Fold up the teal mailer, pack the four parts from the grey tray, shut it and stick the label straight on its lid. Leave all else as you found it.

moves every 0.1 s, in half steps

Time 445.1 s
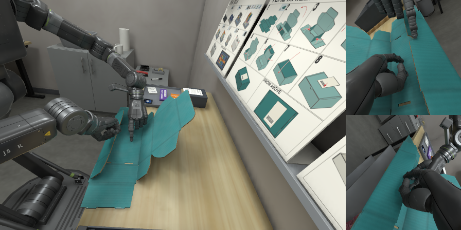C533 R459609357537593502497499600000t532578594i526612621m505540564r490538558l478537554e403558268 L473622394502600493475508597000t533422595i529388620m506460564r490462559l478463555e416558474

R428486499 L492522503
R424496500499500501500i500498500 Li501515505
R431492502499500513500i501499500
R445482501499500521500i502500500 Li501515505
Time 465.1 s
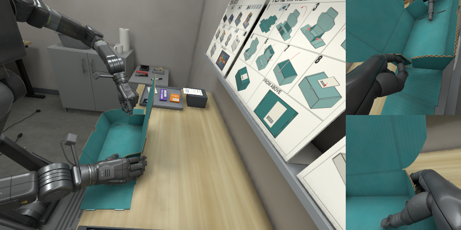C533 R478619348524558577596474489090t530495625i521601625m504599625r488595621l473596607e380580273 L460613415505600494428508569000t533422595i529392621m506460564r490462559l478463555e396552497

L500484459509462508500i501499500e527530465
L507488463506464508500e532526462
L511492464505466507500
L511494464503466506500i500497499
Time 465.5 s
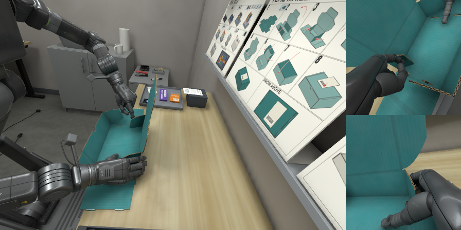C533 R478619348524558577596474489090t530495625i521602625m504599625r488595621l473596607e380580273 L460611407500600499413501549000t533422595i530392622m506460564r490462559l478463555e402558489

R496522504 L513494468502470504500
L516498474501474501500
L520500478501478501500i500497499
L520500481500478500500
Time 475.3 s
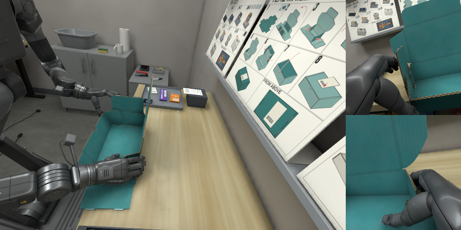C533 R477620349526558577596473489082t530501625i520600625m504597625r488594621l474596607e379581274 L448604403564569468424558473096t515512623i521394624m504394625r488393622l472396602e350589474

L528484499492508506500
L535496497t500501500i500501500l500499500
L537498498503504503500t500498501i500503501m500502500r500501500l500501500
L529500494506510503500t501499500m500499500r500499500l500499500
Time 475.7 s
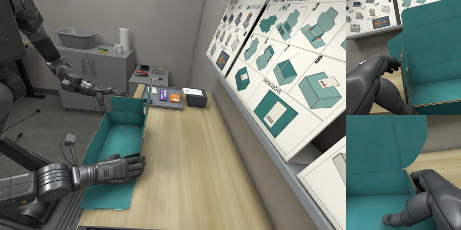C533 R477620349526558577596473489082t530502625i520600625m504597625r488594621l474596607e379581274 L454602403561570463421555474096t515514622i521396624m504395625r488395622l472397603e356589476

L519500491513518504500t501498501i500504501
L511500488514522505500t501498501
L511500485516524506500t501495502i500505501m500501500r500501500l501500500
L509502484516522509500t500496501i500503501m500501500r500500499l501500500
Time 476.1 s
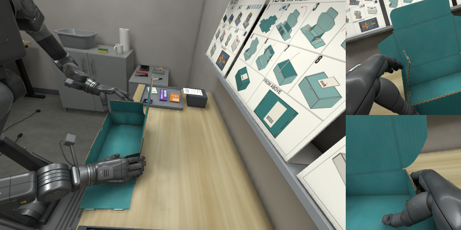C533 R477620349526558577596473489082t530502625i520600625m504597625r488594621l474596607e379581274 L456602401554575461417554489096t515514622i520399625m504394625r488394622l472396602e364585481

L511504483518520513500i501504501
L511506483521520516500t500496501i501504501r500499500
L511508483521520519500t500492502i501508502m500503500r500504500l500502501
L508510486519516520500t501491503i501507502
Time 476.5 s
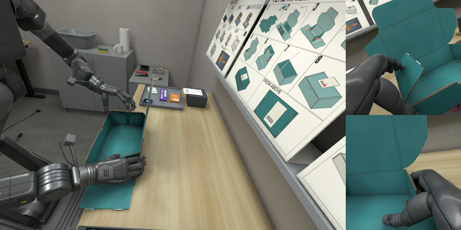C533 R477620349526558577596473488082t530502625i520600625m504597625r488594621l474596607e379581274 L457603398541584465412546507096t515513623i520403626m504395625r488394622l473397603e375580485

L507510487517512523500t501490503i502507502r500503500e560474506
L505512488515510525500e558474502
L505514488515512525500i502503500m500499500r500499500
L497510494519518518500r500499500
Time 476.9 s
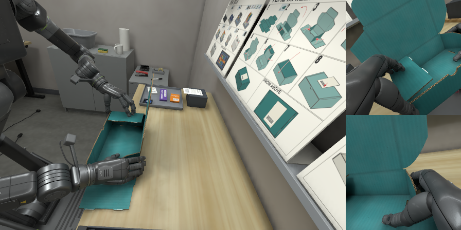C533 R477620349526558577596473488082t530502625i520600625m504597625r488594621l474596607e378581274 L457605397526592472407531518091t515508624i521407627m504397625r488397621l473400605e386575485

L487506502523524510500t501496501i501500500
L481502509526528507500i500501501m501502501
L479502511524530506500t499500500m501504501r500503500l499503501
L489502512520534505500t499502499i499501499m500510500r500506500l499504502
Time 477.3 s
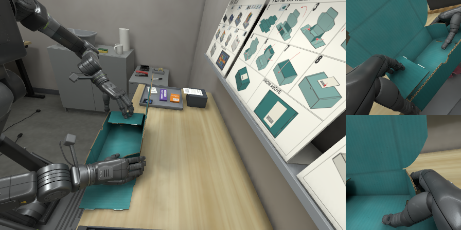C533 R477620349526558577596473488082t531502625i520600625m504597625r488594621l474596607e378581274 L454605398518597482410524536090t516504625i522404627m504394625r488396621l473400605e392568488

L499502513513538504500t499503499i499499498m500511500
L508502512509540505500m500506500r500506500
L509504511507540504500i500501499m500507501
L510504509507542504500t500487502i500505501m500505501
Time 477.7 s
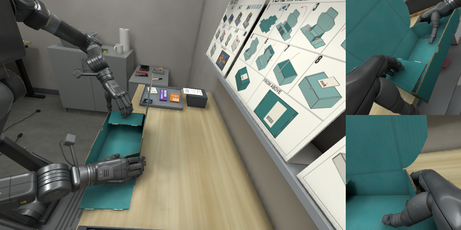C533 R477620349526558577596473488082t530502625i520600625m504597625r488594621l474596607e378581274 L454605400513598487424518562089t515507624i521404625m504400624r488404621l472406607e395560493

L512504508507542504500t501471502i500513502m501509501
L513504507506542505500t502460499i499518501m501512501
L513504507506540505500t501472497m501510500
L513504507507540504500t499520498i500491498m500499500
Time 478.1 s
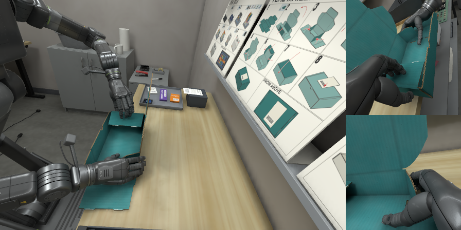C533 R477620349526558577596473488082t531502625i520600625m504597625r488594621l474596607e378581274 L456604401508599488444514582041t516470625i520418627m504410625r488405621l472406607e401551494

L514504508509540505500t499518499i501499498m500510500r500513500l500506502
L516504504507538504500t499517499i501497498m500507500r500510500l500505502
L516506501507536504500i500503499m500510500
L514510502507534504500i500501500m500508500
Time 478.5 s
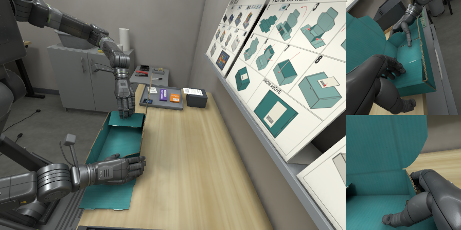C533 R477620349526558577596473488082t531502625i520600625m504597625r488594621l474596607e378581274 L459604402504600491467510594061t515490624i521415625m504413625r488415621l472411609e406547492

L514510502506534503500t500501500m500507500
L513510501506534503500
L511510500507534501500t500498500i500503500m500505500r500502500l500501500
L510510498506524503500t500495500i500506500m500505500r500505500l500503500
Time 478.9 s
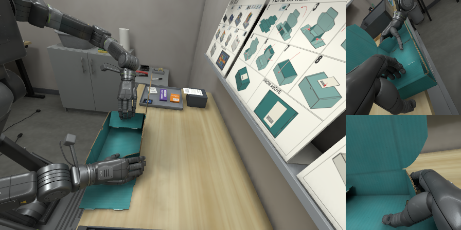C533 R477620349526558577596473488082t531502625i520600625m504597625r488594621l474596607e378581274 L461605402501600494489506599058t515491624i521416625m504419625r488415621l472411609e411548487

L506510497t500495500m500499500l500503500
L503508494t500497500i500501500m500500501r500507500l500506500
L500508494t500495500i500501500l500508500
Lm500502500
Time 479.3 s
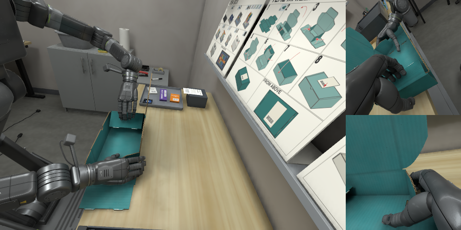C533 R477620349526558577596473488082t531502625i521600625m504597625r488594621l474596607e378581274 L461606401501600495494506600050t515485624i521421625m504420625r488423621l472419610e413548485

hold
Lt500501500m500501500r500498500l500498500
L501506501
Lm500502501
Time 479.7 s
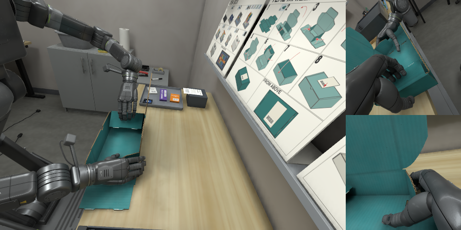C533 R477620349526558577596473488082t531502625i521600625m504597625r488594621l474596607e378581274 L462606401500600495494505600048t515484624i521421625m504421625r488422621l472420609e413548485

L500506500
L500506497
L501508496
L503508494
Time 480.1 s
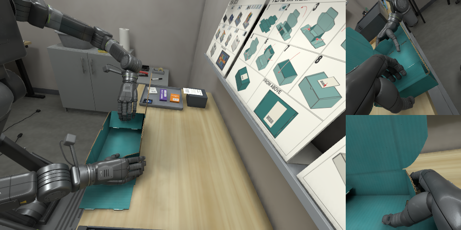C533 R477620349526558577596473488082t531502625i521600625m504597625r488594621l474596607e378581274 L462607400500600495494505600047t515484624i521421625m504422625r488422621l472419609e413549484

L501512496t500495500i500505500r500505500l500504500
L501520496e504502496
L500530497t500500501i500501500l500504500
L501534499t500496499i500501500m500502499r500502500l500503500
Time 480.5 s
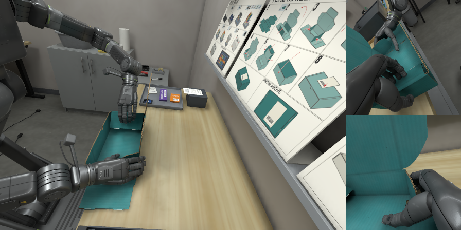C533 R477620349526558577596473488082t531502625i521600625m504597625r488594621l474596607e378581274 L462610399500600495494505600043t515482625i521425625m504422626r488426621l472424609e414549483

L500534500t500496499m500502499
R494520503 L500530500t500493499i500503500m500504500l500503500
L500528503i500503500m500503500l500503500
L500528506t500497500i500503500m500503500l500503500
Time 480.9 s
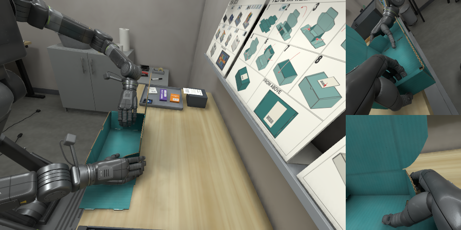C533 R477620349526558577596473488082t530502625i521600625m504597625r488594621l474596607e378581274 L462615399500600495494505600034t515475624i521427625m504426625r488427621l472427609e413552482

L500524506t500496500i500504500m500503500l500503500
hold
L500504506t500496500i500504500m500503500l500502500
L500500506t500495499i500504500m500503500r500501500l500503500
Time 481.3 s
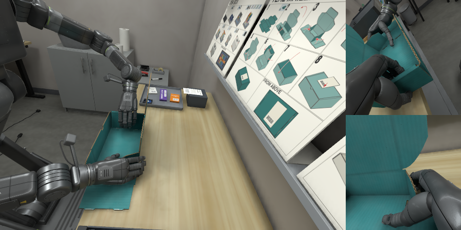C533 R477620349526558577596473488082t530502625i521600625m504597625r488594621l474596607e378581274 L462617400500600495494505600028t515472624i521429625m504428625r488427621l472430609e413553482

L500498508t501494498i500505499m500504499
Lt501493498i500506499m500505499l500503500
L502496507t501493498i500507498m500505499r500501500
L500494508i500508499m500505499
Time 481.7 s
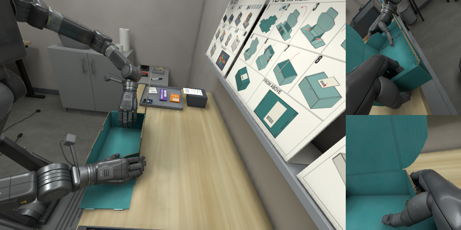C533 R477620349526558577596473488082t531501625i521599625m504597625r488593621l474596607e378581274 L461617401500600495494505600023t516468623i521431625m504430625r488428621l472433610e412553483

Lt500493499m500505499r500501500
Ri500499501m500502500r499503500l499501500 Lt500492498i499509498m500506498r500501500
Rr499506500l498503499 Lt500491498i499511497m500508498r500502500l501502500
Rt484496500m500499500r499498500l499497501 L503496506t501490497i499513497m500509498
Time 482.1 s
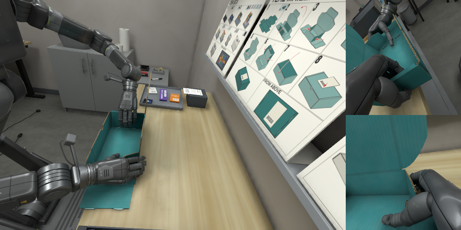C533 R477620349526558577596473488083t531501625i521600626m504598625r488597621l474597606e378582274 L461617401500600495494505600021t515467623i521431625m504430625r488430621l472434610e412552483

Ri500498500 Lt501489497r500502500
Lt501487496i500513497m501509497r500502500l500502499
Lt501485495i500514496m501509497
L502500504504500498500t501484495m500510497r500503499
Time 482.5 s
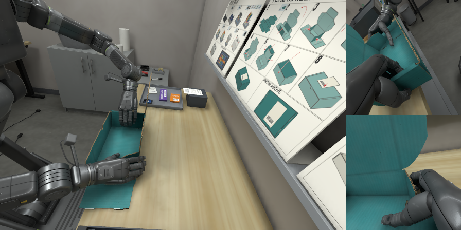C533 R477620349526558577596473488082t531501625i521598625m504596625r488595621l474595607e378582275 L461617401500600495494505600018t515466623i521433625m504433625r488432621l472435609e412552483

L502504504507500498500t501483494i499514496
L501506501508500500500t501483494i499514496m500509497
L501508501507498501500t502482493r500501500
Lt502481493i500514496m501508497
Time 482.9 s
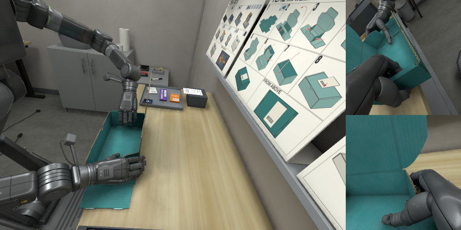C533 R477620349526558577596473488081t531501625i521599625m504596625r488594621l474595607e378582274 L461617402500600500493500600014t515464623i521436625m504435624r488434621l472436609e413552482

hold
Lt502479492i500514496m500508498r500502500
Lt502478491m500508498
Lt502477490i499514495r500502500
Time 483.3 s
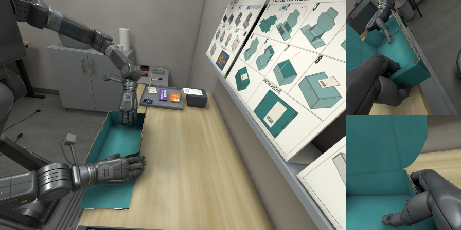C533 R477620349526558577596473488081t531501625i520599625m504596625r488594621l474595607e378581274 L461617402500600500493500600006t516461622i521441624m504440624r488436621l472436609e413552482

Lt502477490i499513495m500507498r500502500l500501500
Lt502478490i499512496m500506498r500502500
Lt502477489i499513495m500507497r500502500
Lt502480492i499511496m500506498
L501504496500502500500t501492497i500504498m500502499r500499500
L501502496t500501500i500499500m500499500l500499500
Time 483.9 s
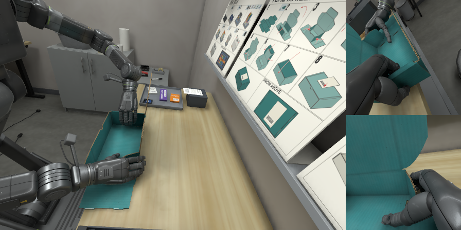C533 R477620349526558577596473489081t531501625i520599625m504596625r488594621l474595607e378581274 L461617403500600500493500600004t515460622i521441624m504441624r488438621l472437609e413552483

L504502496500502500500t500501500i500499500m500498500r500497500l500498500
L503500497500502500500t500501500i500498500m500498500r500497500l500497500
Lt500501500i500498500m500497500r500497500l500497500
L503494500500502500500t500505500i500494500m500495500r500495500l500495500
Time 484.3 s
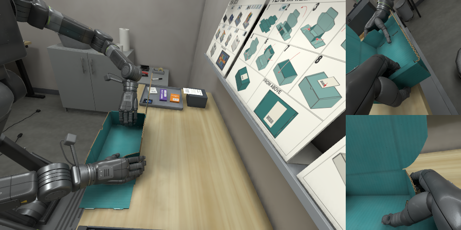C533 R477620349526558577596473488081t531501625i520599625m504596625r488594621l474595607e378581274 L462618402500600500495500600010t516464622i521439624m504438624r488434621l472434609e413552482

L503466500t499510501i500493501m500494501l500495500
L501434499t499511502m500495501r500498501
L501414499i500497501m500497501r500499501l500498501e508458515
L500414503i500498501e508456515
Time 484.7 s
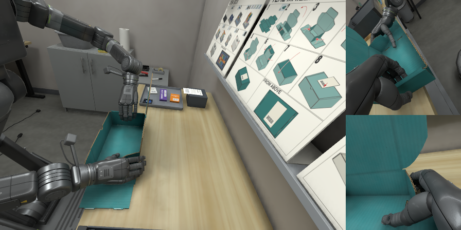C533 R477620349526558577596473488082t531501625i520599625m504596625r488594621l474595607e378581274 L462607402500600500495500600027t515474624i521432625m504432625r488431621l472429609e414547484

L495438517m500499500l500499500
L489470536m500499500
L489498533
L495512517
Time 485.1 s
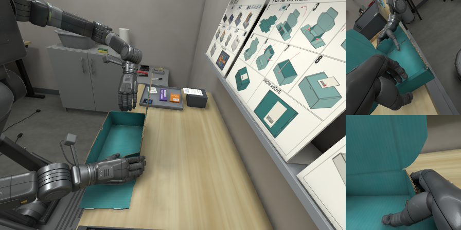C533 R477620349526558577596473488081t531501625i520599625m504596625r488594621l474595607e378581274 L460599407500600500495500600030t514476624i521431626m504431625r488430622l473428609e412543489

L499516501
L501518499
hold
Li500498500
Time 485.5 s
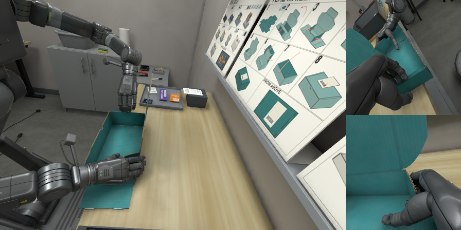C533 R477620349526558577596473488081t531501625i520599625m504596625r488594621l474595607e378581274 L460601407500600500495500600029t514476624i521433625m504431625r488430622l472428609e412544489

L500512503
Li500497500
Li500497501
Li500496501m500500501
